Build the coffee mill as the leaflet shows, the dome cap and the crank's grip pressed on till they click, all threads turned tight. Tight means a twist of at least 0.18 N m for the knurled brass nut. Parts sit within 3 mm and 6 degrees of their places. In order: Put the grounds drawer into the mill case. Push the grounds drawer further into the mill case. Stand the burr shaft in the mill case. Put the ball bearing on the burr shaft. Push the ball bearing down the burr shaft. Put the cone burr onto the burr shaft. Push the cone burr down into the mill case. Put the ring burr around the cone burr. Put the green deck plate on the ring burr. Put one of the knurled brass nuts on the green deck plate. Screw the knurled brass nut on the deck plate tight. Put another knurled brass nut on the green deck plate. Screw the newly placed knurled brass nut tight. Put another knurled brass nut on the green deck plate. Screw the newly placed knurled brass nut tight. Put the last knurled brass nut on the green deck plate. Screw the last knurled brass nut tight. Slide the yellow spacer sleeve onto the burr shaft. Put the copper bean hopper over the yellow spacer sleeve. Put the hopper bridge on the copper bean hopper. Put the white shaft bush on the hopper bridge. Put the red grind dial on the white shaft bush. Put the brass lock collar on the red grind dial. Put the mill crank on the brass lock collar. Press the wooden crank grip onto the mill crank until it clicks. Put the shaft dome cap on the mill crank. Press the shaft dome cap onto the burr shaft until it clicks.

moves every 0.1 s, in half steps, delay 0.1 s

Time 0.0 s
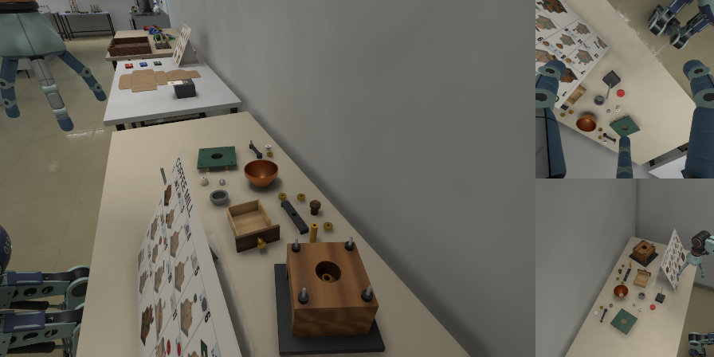C535 R406543368500600500441500581142t500418647i571541647m429541647e319474377

hold
B501499500
B502496498
B504492496
B507488494
B509484493
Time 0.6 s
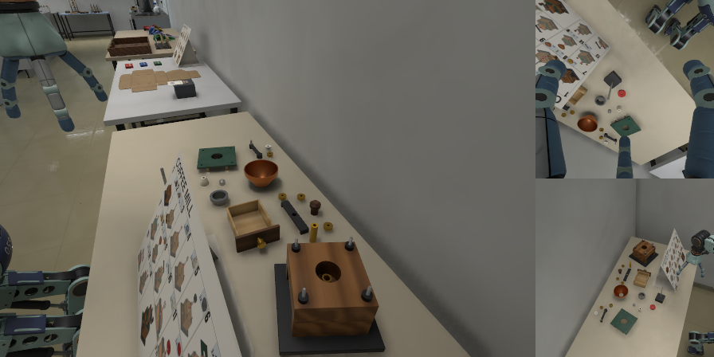C535 R407543367500600500441500581142t500418647i571541647m429541647e321474376

B511480491
B512477490
B514473488
B516470487
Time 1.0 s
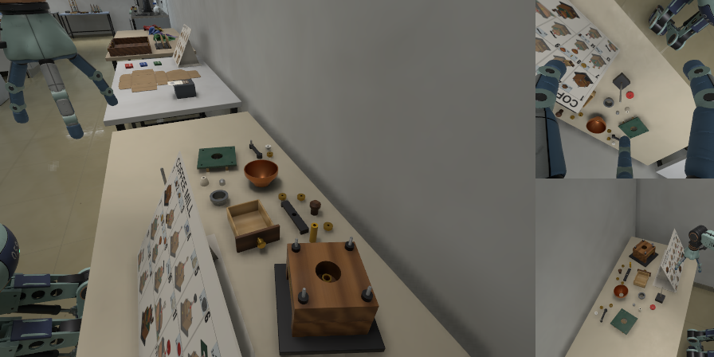C535 R415543360500600500443500582142t500418647i571541647m429541647e330474372

B517468485
B518466484
B519465484
B520463484
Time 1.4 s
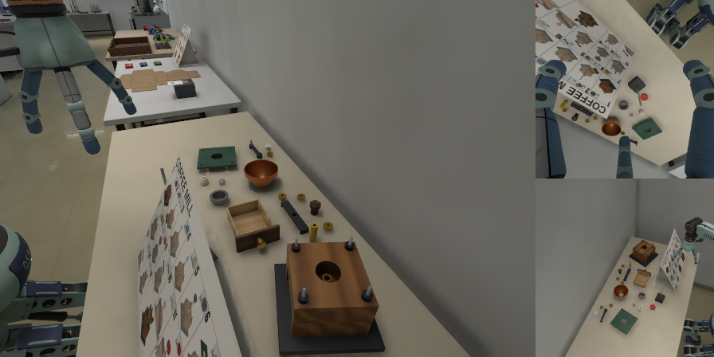C535 R429543348500600500447500585142t500418647i571541647m429541647e344474364

B520462483
B520461482
B520462482
B520462483
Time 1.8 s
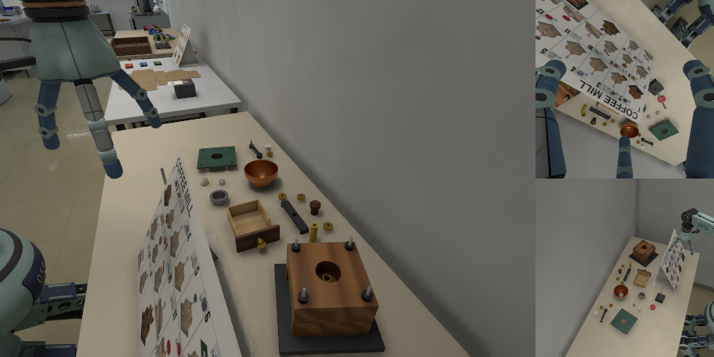C535 R444543334500600500452500587142t500418647i571541647m429541647e360474354

B520463483
B519464484
B518466485
B517468485
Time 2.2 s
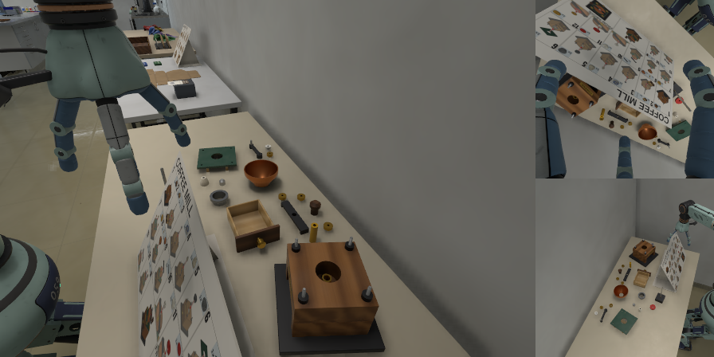C535 R459543318500600500456500590142t500418647i571541647m429541647e376474343

B516470486
B515473487
B513476489
B511479491
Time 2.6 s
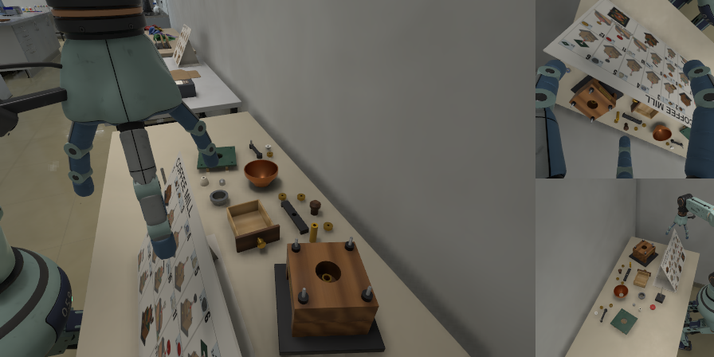C535 R470543306500600500460500592142t500418647i571541647m429541647e388474334

B509483493
B507487494
B505491495
B503494497
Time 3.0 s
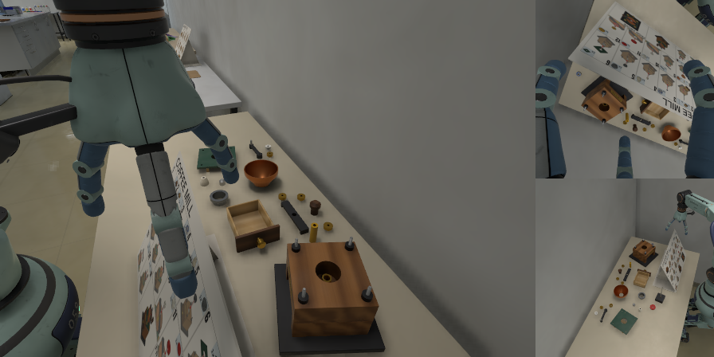C535 R476543298500600500462500593142t500418647i571541647m429541647e395474328

hold
hold
hold
R501484512
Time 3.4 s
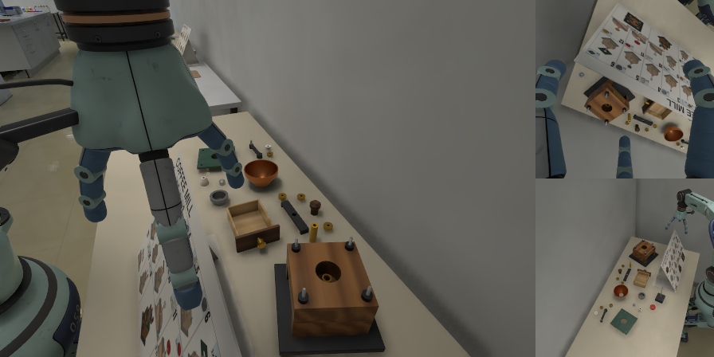C535 R477543296500600500463500593142t500418647i571541647m429541647e396474327

R506470529
R515476558
R524492583t500505500i496498500m504498500
R528512596
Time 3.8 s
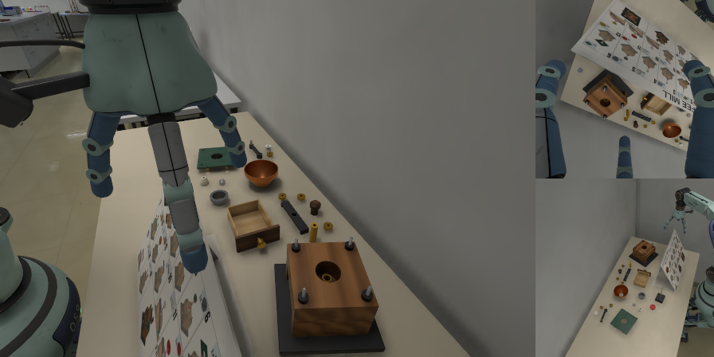C535 R479539303500600500463500593142t500418647i571541647m429541647e395474327

R527532594t500504500i496498500m504498500
R525546593t500503500i497498500m503498500
R523552587t500503500i497498500m503498500
R522560585t500501500i500499500m500499500
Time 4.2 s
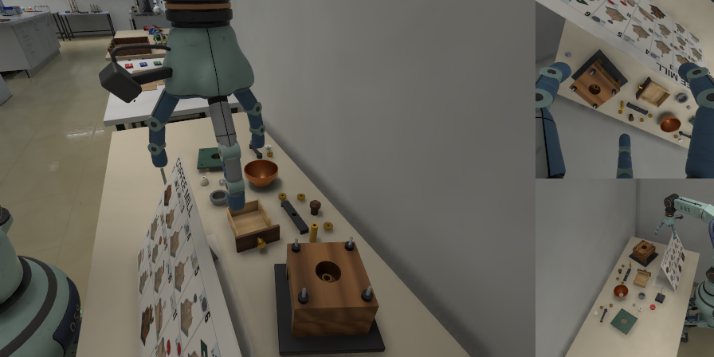C535 R484543321499600499463500593137t500423647i566538647m434538647e398475328

R519566580t500503501i495497501m505497501
R516570577502498499500t500501500i499500500m501500500
R513572573t500503501i495498501m505498501
R512576569t500499499i502501499m498501499
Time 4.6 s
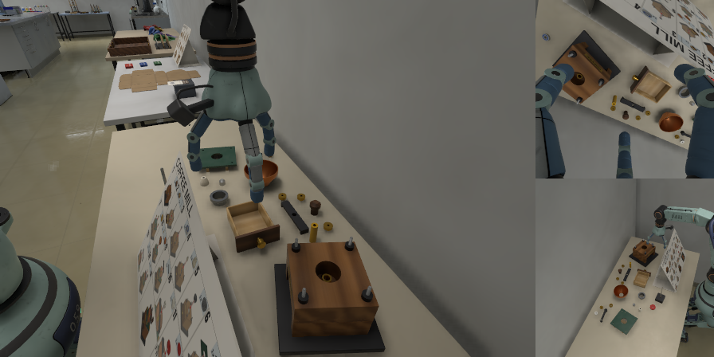C535 R488556340499600499462500593129t500427647i563536647m437536647e405477330

R509580568t500503501i495497501m505497501
R508584562t500499499i502501499m498501499
R505586559
R501588554
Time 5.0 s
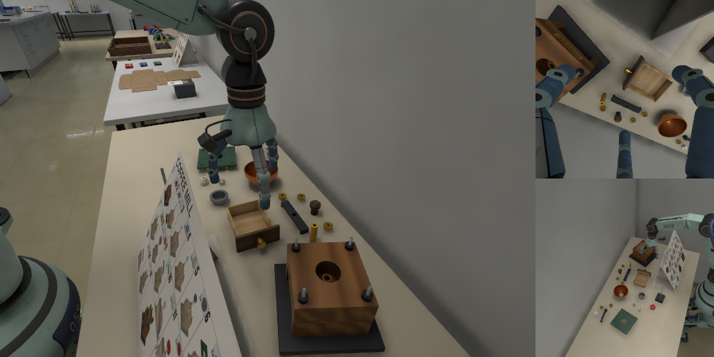C535 R491576357499600499462500592124t500429648i560535648m440535648e413481335

R499592552
R497594549
R496596543
R494588535
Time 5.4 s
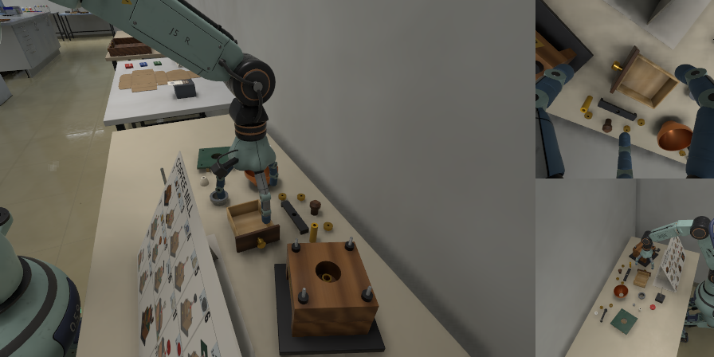C535 R490596368499600499462500592129t500427647i563536647m437536647e422487341

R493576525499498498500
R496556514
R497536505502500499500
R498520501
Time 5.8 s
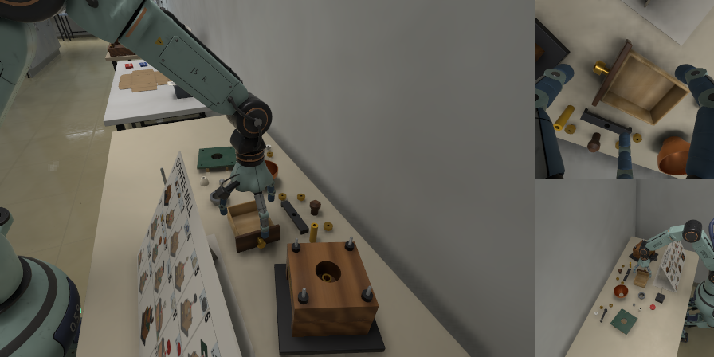C535 R489613374500600499461501592129t500427647i563536647m437536647e429493346

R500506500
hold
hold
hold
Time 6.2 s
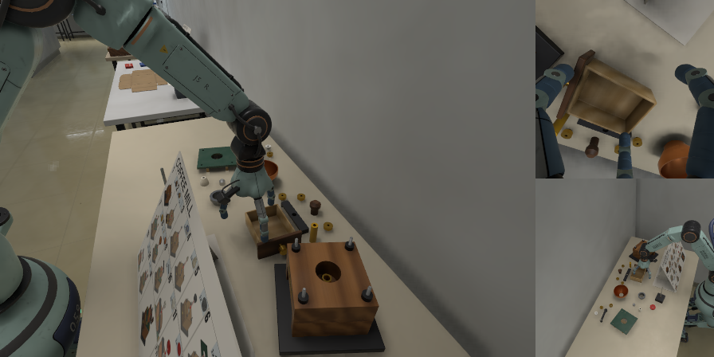C535 R489615374500600500461500592129t500427647i563536647m437536647e430494347

hold
R508486500
R518474497
R538474489
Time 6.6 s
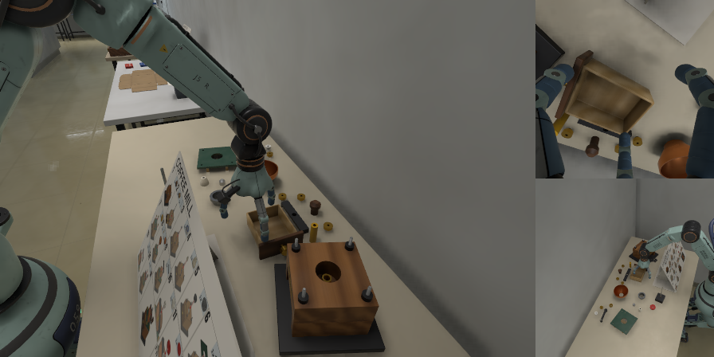C535 R490614374500600500461500592129t500427647i563536647m437536647e430494347

R557484481500502500500
R557504475
R545520475
R528524482
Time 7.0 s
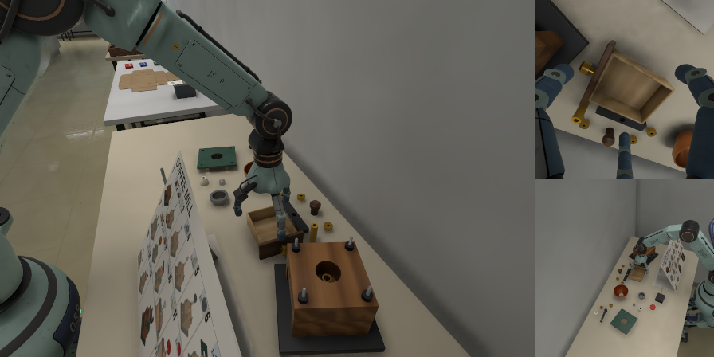C535 R499610371500600500462500592129t500427647i563536647m437536647e434497345

R513520488499502498500
R505512494
hold
hold
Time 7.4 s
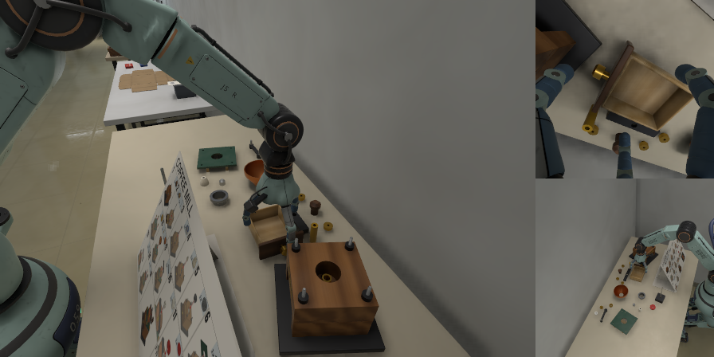C535 R504615367500600500463500593129t500427647i563536647m437536647e438500345

R501516502
R502532501498498501500
R502542501
R501542502
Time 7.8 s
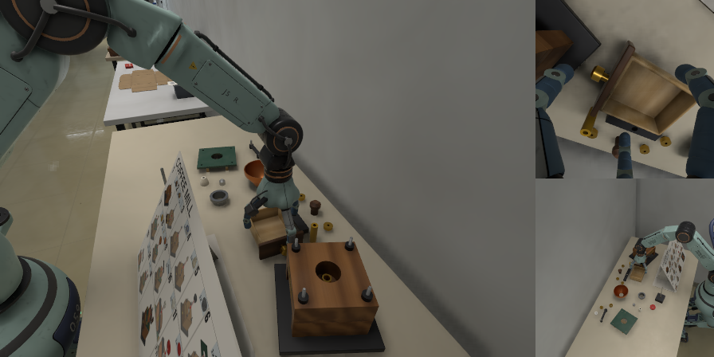C535 R504619367500600499462501593129t500427647i563536647m437536647e440502346

R500536500
R500524500t500506500i496498500m504498500
R500512500
R500506500t500505500i496498500m504498500
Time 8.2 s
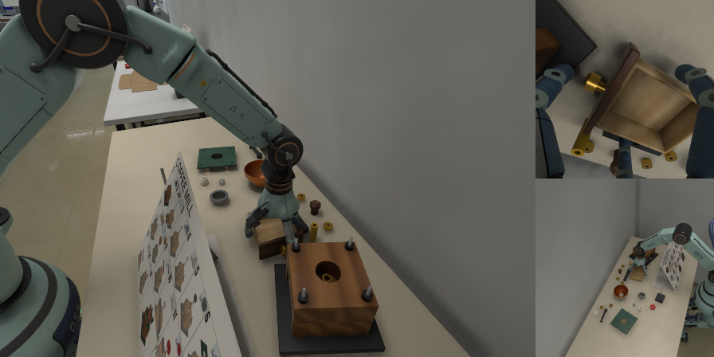C535 R504626367500600499462501592129t500427647i563536647m437536647e443506347

Ri496498500m504498500
R500500500t500501500i496497500m504497500
Rt500502500i496497500m504497500
Rt500503500i496497500m504497500
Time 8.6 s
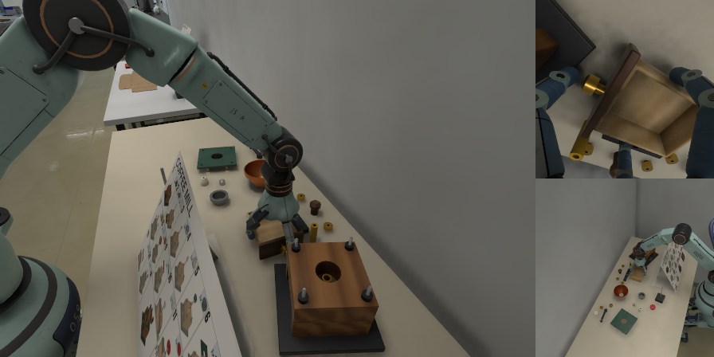C535 R504627367500600499462501592115t500433647i557533647m444532647e443506347

Rt500503500i500501500m501500500
Rt500503500i500501500m500501500
Rt500503500
Rt500503500
Rt500503500
Rt500499500i497499500m503499500
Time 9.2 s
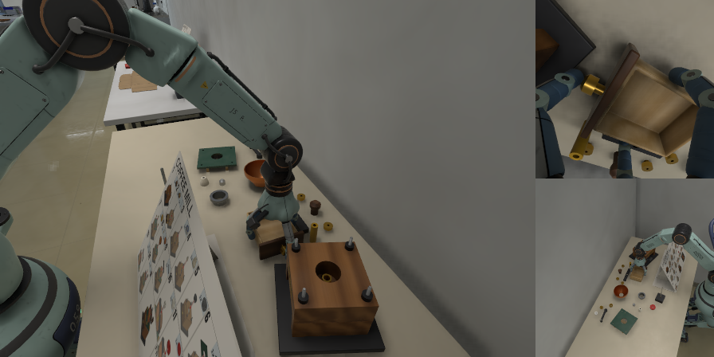C535 R504627367500600499462501592111t500439647i557532646m444532646e443506347

Rt500504501i490494501m510494501
Rt500512501i481489501m519489501
Rt500517499i475486499m525486499
Rt500516499i476488499m524488499
Ri475489499m524490499
Ri475490499m525490499
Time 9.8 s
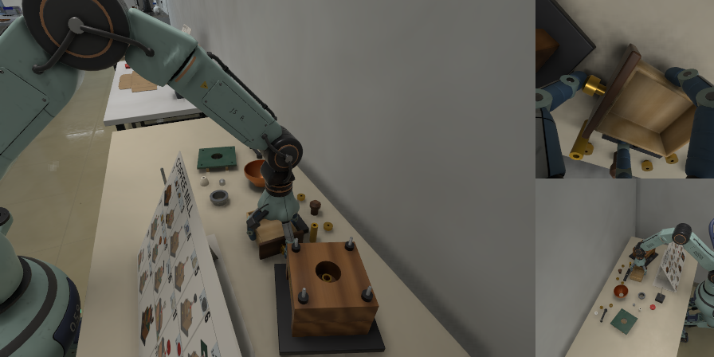C535 R504627367500600499462501592104t500443647i554529647m446528647e443506347

Rm525491499
R500498500t500512500
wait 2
R500476500i474491499
R500454500500504500500
R500442500501518502500m526492499
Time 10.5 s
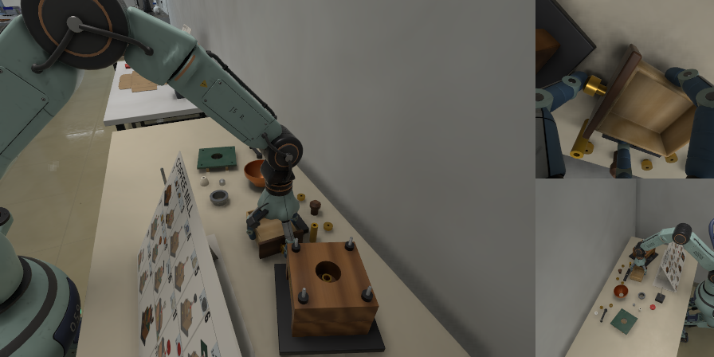C535 R504625367500600499462501592103t500444647i554529647m446529647e442505347

R500438500501530504500
R500442500501536504500
R500448500499538504500
R496454501499538504500i473491498
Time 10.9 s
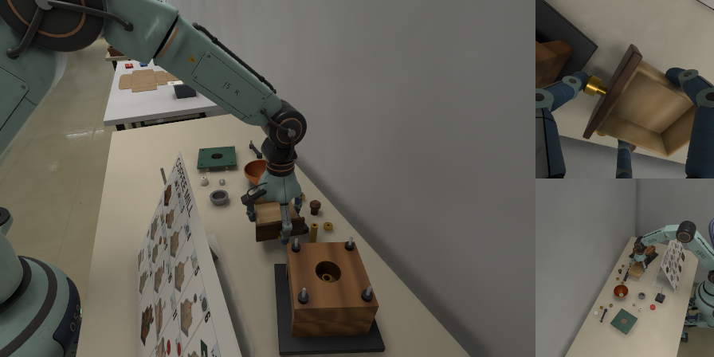C535 R504612368498600500480500598103t500444647i554529647m446529647e438500345

R492462500499536504500
R484470501499536504500m527492498
R473478500499538504500i473492498
R466488497499538504500
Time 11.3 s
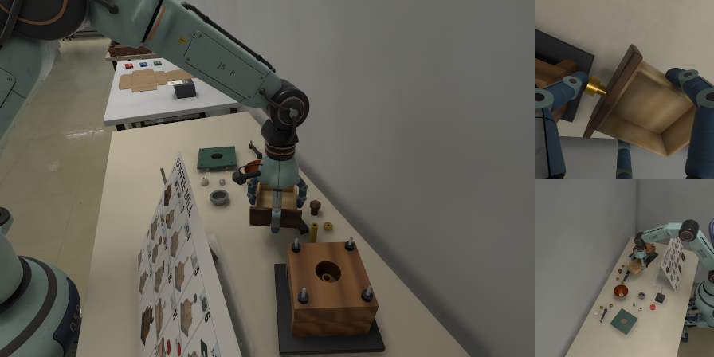C535 R502604368495600500509501600103t500445647i554530647m446529647e435497344

R465494495499536504500i474492499m527493498
R467498493497536505500
R468500490497536505500
R469504488497536505500
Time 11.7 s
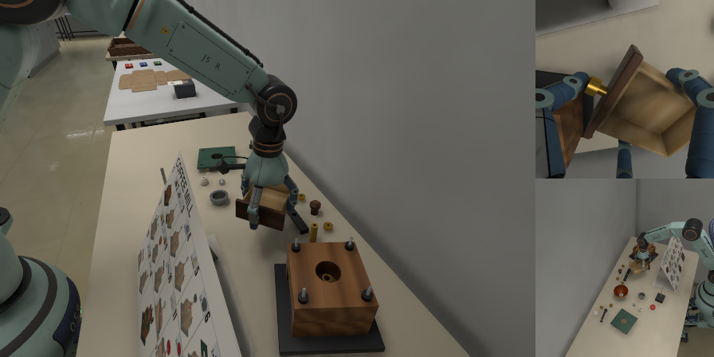C535 R495602367492600500537503593103t500445647i554530647m446530647e430493342

R473504485497536505500
R474504482497536505500
R474506481495538506500t500509500i473493499
R473508479495538506500
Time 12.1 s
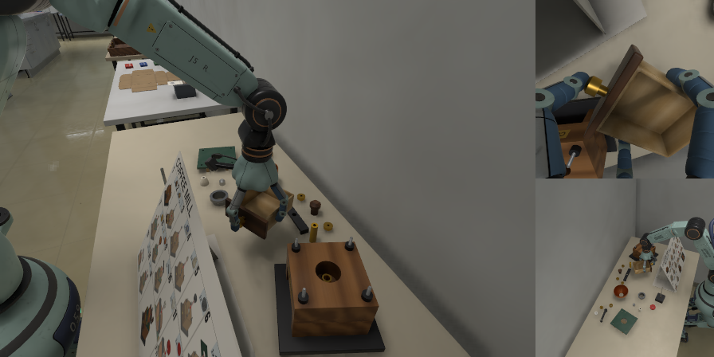C535 R488603364489599501561507579103t500445647i555530647m447530647e428491341

R477508478495536504500
R478508475495536504500m527493499
R478508473495536506500t500508499
R482508472495536506500
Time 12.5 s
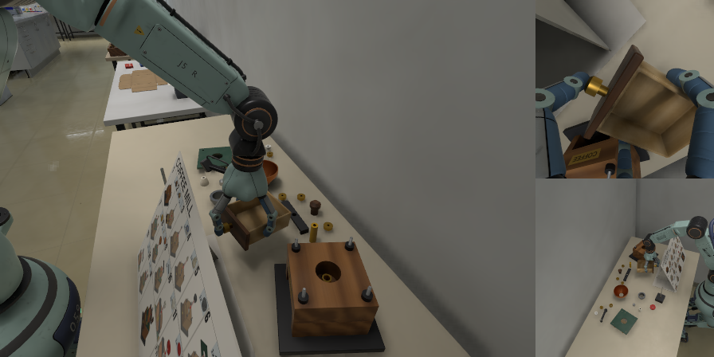C535 R483605359485599500581512558103t500445648i554531647m446531647e426489339

R483508470495536504500
R484508467495536504500i473493499
R486508465495536504500
R489510462493536504500t500507500m528494499
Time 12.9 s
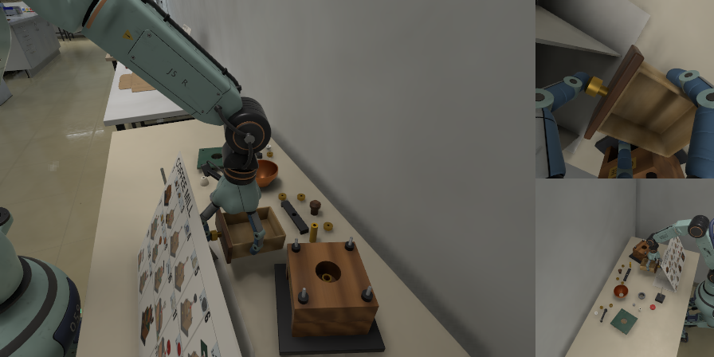C535 R479607352482598501593516533103t500446647i554531647m446531647e425488337

R490512457493536504500
R492514450493536504500
R497514445493534504500
R503520439495526504500i472493499
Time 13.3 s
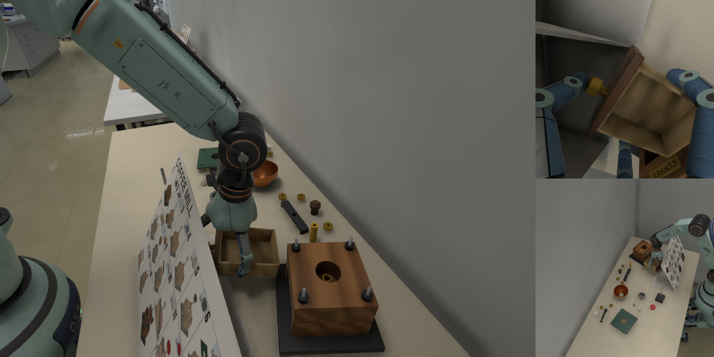C535 R476609343480598502598520506103t500446647i554532647m446531647e426488334

R508526435497516503500
R509528452t500506500
R509524473
R505516488
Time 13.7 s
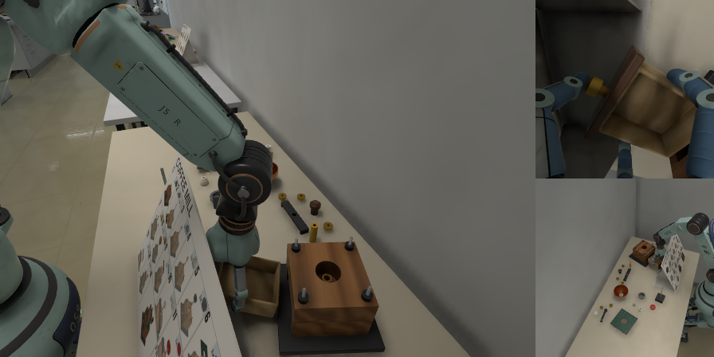C535 R477615330477597502597523492103t500446647i554532647m446531647e431491330

hold
Rm528494498
hold
R500500500499500498500
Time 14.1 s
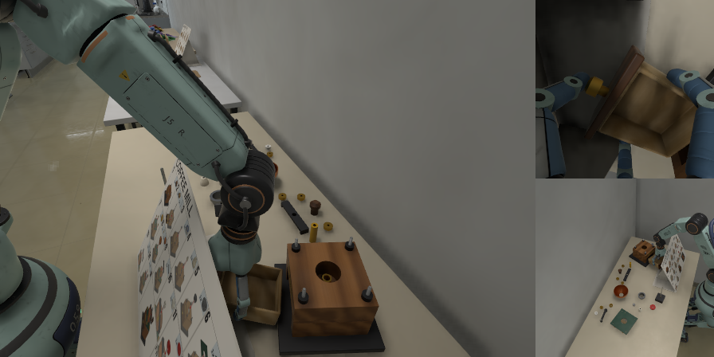C535 R478617329478597502597522492103t500446647i554532647m446531647e433492329

R504506501498500494500
R507510502497502490500i472494498
R511510503499502488500t500505499
R511510501499500488500
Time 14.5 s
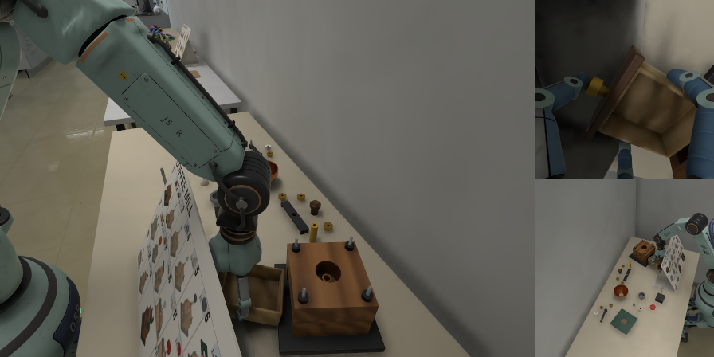C535 R479618329482598501598518491104t500446647i554532647m446532647e432492329

R511508501499500490500t500505500
R509506504500500492500
R507504504500500494500
R507504504498500494500
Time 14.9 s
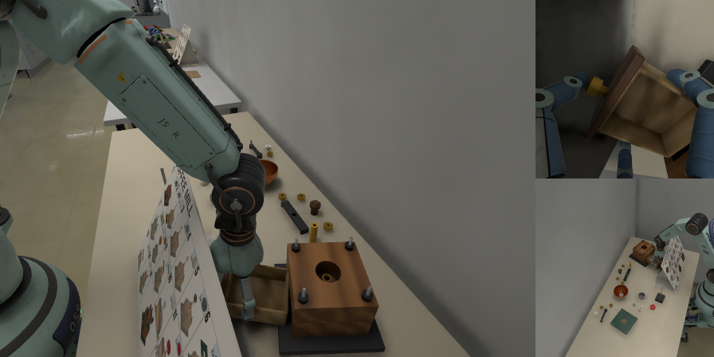C535 R482620329489599500599511491104t500446647i554532647m446532647e432492330

R509504504498500494500
R511504501500498494500
R513504496500494494500
R514504492500490494500
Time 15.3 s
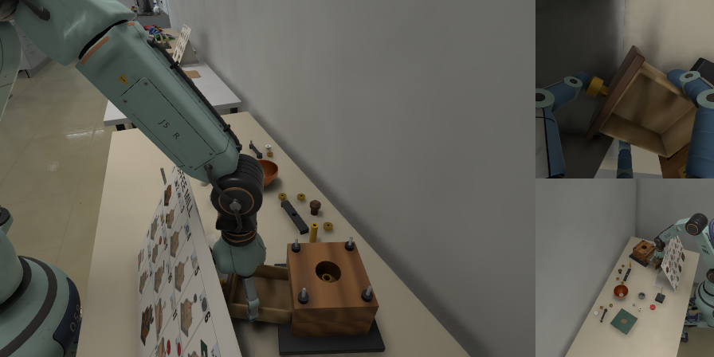C535 R484621330494600500599506492104t500446647i554532647m446531647e432492330

R519506488500488492500i472493499
R525508486500486492500
R531506491498488494500
R536502494499492496500
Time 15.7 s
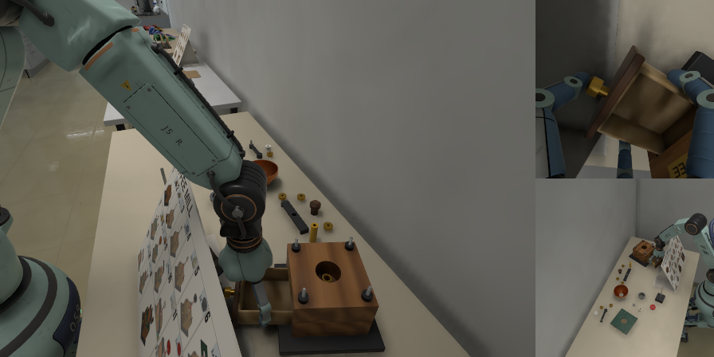C535 R489623327499600499600501501104t500446647i554532647m446532647e434493329

R533500499
R525500501
R515500500
hold
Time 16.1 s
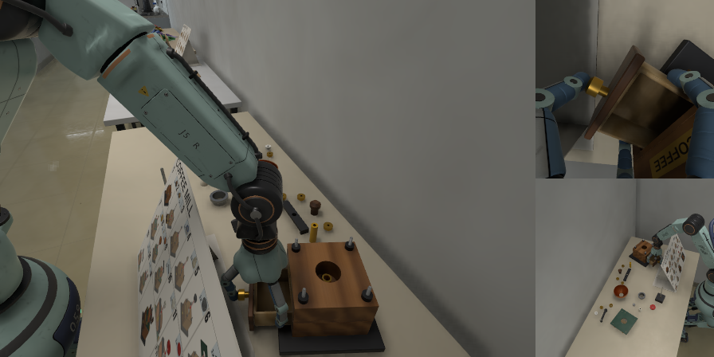C535 R495623327500600499600500503104t500446647i554532647m446532647e437495329

R500500500
hold
Rt500504500i479495500m522495500
Rt500501500i493498501m507499501
Rt500499500i501501500m499501500
Rt500497500i503502500m497502500
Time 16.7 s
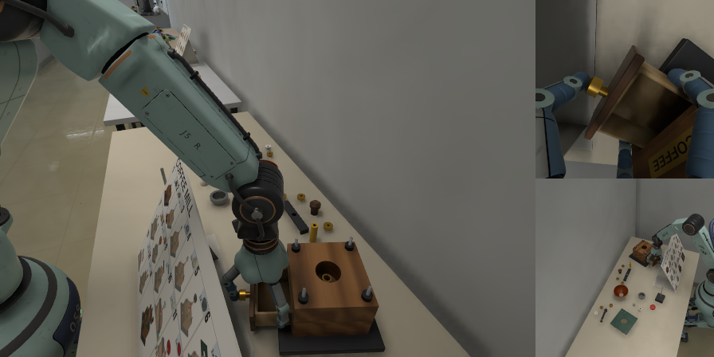C535 R495623327500600499600500503105t500445647i555532647m445532647e437496329

Rt500495500i504503500m496502500
Rt500486500i509505500m491505500
Rt500487500i506503500m494503500
Rt500490499i502500499m498501499
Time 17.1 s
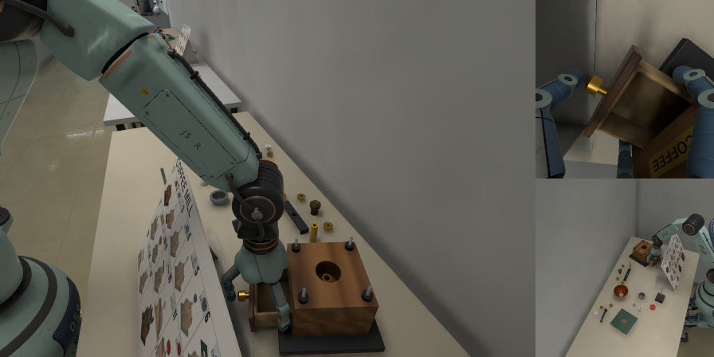C535 R495623327500600499600500503123t500435648i562537647m438536647e437496329

hold
Ri499499500
hold
hold
R500498500
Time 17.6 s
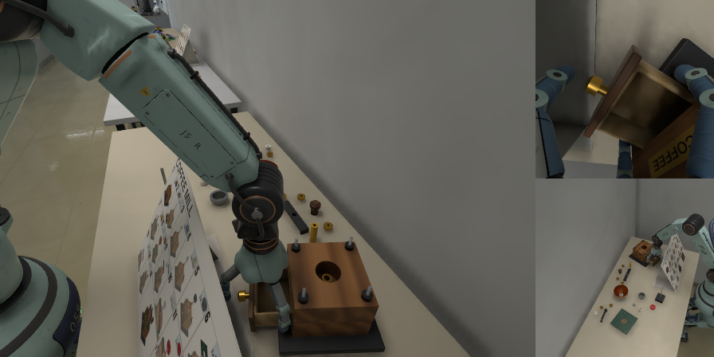C535 R495623327500600499600500503127t500429647i562536647m438536646e437496329

R500482500
R498464501t500506500i495497500m506497500
R488454501502502506500t500512500i490494500m511494500
R475456501501502512500i490494500m511494500
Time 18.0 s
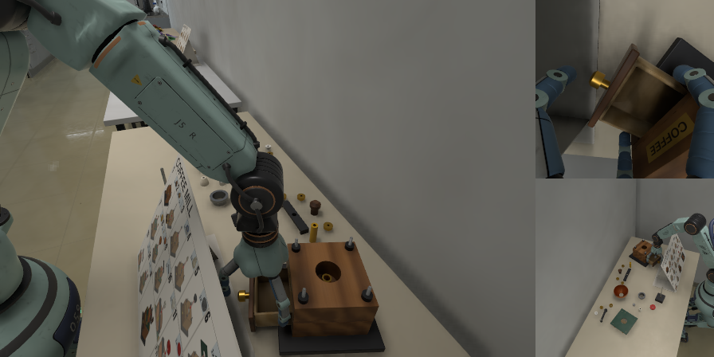C535 R495618327499600499600501503120t500432647i559534647m441534646e435494329

R460466499499500519500t500507500i490494500m511493500
R446482499498500523500t500504500i490494500m510494500
R444490500498500523500t500504500i496498500m505497500
R448496499500500521500t500506500i496498500m504498500
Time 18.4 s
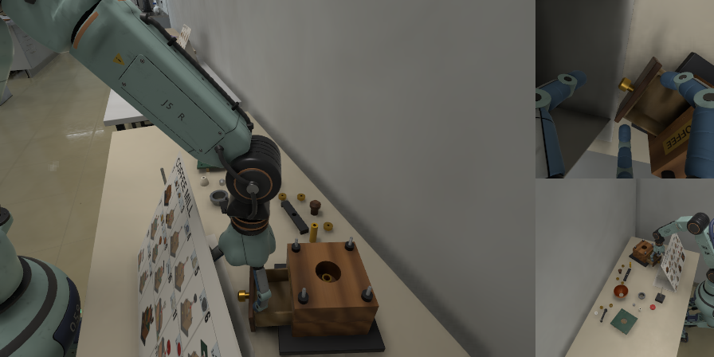C535 R485612327485599499599515502093t500442647i547527647m455526646e431490329

R464510498500500515500t500508500i497498500
R483524499500500508500t500508500i484491498m516491498
R500530500501500502500t500501500i498499500m501499500
R513526501501500496500t500501500
